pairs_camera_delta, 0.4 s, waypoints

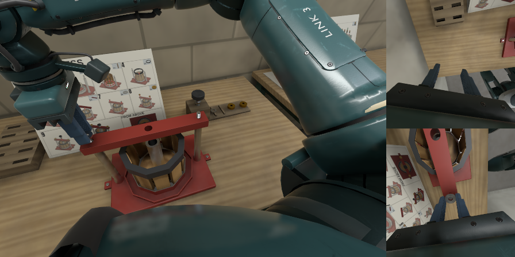R -225 9 331, -1 67 74, 32 70 -64, 25. L -554 53 222, 0 67 74, 100 5 -5, 51. Base. Head -28 47. Camera 485, 0 -68 -74

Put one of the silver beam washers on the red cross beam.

R: position x=+0 y=+6 z=+7 rotation rx=-0.2 ry=+0.8 rz=+0.0 grip=-11 | L: position x=+0 y=+0 z=+0 rotation rx=+0.7 ry=-0.1 rz=+0.0 | base forward=+0 left=+0 turn_left=+0.0
